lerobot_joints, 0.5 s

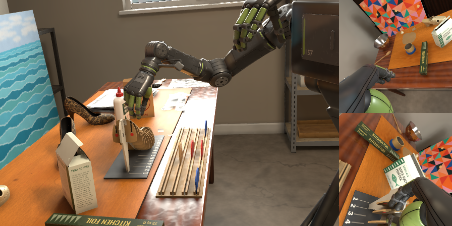R joints 44 33 -18 85 48 -80 -28, 603 -292 216, 14 -16 -98, 78 63 1, 13, tips 15 33 125, 24 61 126, 6 61 125, -10 40 66, -21 39 59. L joints 115 50 -76 114 85 -98 63, 442 184 484, 0 0 -100, -100 0 0, 96, tips 15 12 123, 21 -106 124, 4 -106 125, -13 -107 122, -28 -104 102. Torso joints 456. Base. Camera 967 943 625, -34 -89 -31, -92 38 -8
{"right_j1.pos": 43.9, "right_j2.pos": 32.9, "right_j3.pos": -17.9, "right_j4.pos": 84.6, "right_j5.pos": 48.0, "right_j6.pos": -79.7, "right_j7.pos": -28.4, "right_grip.pos": 14, "right_thumb_x.pos": 15.1, "right_thumb_y.pos": 32.7, "right_thumb_z.pos": 124.7, "right_index_x.pos": 23.6, "right_index_y.pos": 60.6, "right_index_z.pos": 125.9, "right_middle_x.pos": 5.9, "right_middle_y.pos": 61.2, "right_middle_z.pos": 124.9, "right_ring_x.pos": -9.9, "right_ring_y.pos": 40.4, "right_ring_z.pos": 66.3, "right_little_x.pos": -21.5, "right_little_y.pos": 39.0, "right_little_z.pos": 59.3, "left_j1.pos": 114.6, "left_j2.pos": 49.7, "left_j3.pos": -75.5, "left_j4.pos": 113.9, "left_j5.pos": 84.7, "left_j6.pos": -97.7, "left_j7.pos": 62.9, "left_grip.pos": 100, "left_thumb_x.pos": 15.1, "left_thumb_y.pos": 12.0, "left_thumb_z.pos": 123.1, "left_index_x.pos": 21.1, "left_index_y.pos": -105.6, "left_index_z.pos": 124.2, "left_middle_x.pos": 4.0, "left_middle_y.pos": -106.2, "left_middle_z.pos": 125.3, "left_ring_x.pos": -12.5, "left_ring_y.pos": -106.9, "left_ring_z.pos": 121.5, "left_little_x.pos": -28.1, "left_little_y.pos": -104.4, "left_little_z.pos": 102.2, "t1.pos": 455.8, "forward.pos": 0.0, "left.pos": 0.0, "turn_left.pos": 0.0}

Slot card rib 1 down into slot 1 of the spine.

{"right_j1.pos": 28.5, "right_j2.pos": 30.4, "right_j3.pos": -18.2, "right_j4.pos": 107.5, "right_j5.pos": 18.7, "right_j6.pos": -87.7, "right_j7.pos": 11.6, "right_grip.pos": 14, "right_thumb_x.pos": 15.2, "right_thumb_y.pos": 32.7, "right_thumb_z.pos": 124.7, "right_index_x.pos": 23.7, "right_index_y.pos": 60.3, "right_index_z.pos": 125.9, "right_middle_x.pos": 5.9, "right_middle_y.pos": 61.1, "right_middle_z.pos": 124.9, "right_ring_x.pos": -10.0, "right_ring_y.pos": 40.6, "right_ring_z.pos": 65.7, "right_little_x.pos": -21.3, "right_little_y.pos": 39.2, "right_little_z.pos": 58.8, "left_j1.pos": 114.5, "left_j2.pos": 49.7, "left_j3.pos": -75.6, "left_j4.pos": 113.8, "left_j5.pos": 84.5, "left_j6.pos": -97.6, "left_j7.pos": 62.8, "left_grip.pos": 100, "left_thumb_x.pos": 15.1, "left_thumb_y.pos": 12.0, "left_thumb_z.pos": 123.1, "left_index_x.pos": 21.1, "left_index_y.pos": -105.6, "left_index_z.pos": 124.2, "left_middle_x.pos": 4.0, "left_middle_y.pos": -106.2, "left_middle_z.pos": 125.3, "left_ring_x.pos": -12.5, "left_ring_y.pos": -106.9, "left_ring_z.pos": 121.5, "left_little_x.pos": -28.1, "left_little_y.pos": -104.4, "left_little_z.pos": 102.2, "t1.pos": 456.0, "forward.pos": -0.1, "left.pos": -0.1, "turn_left.pos": 0.0}
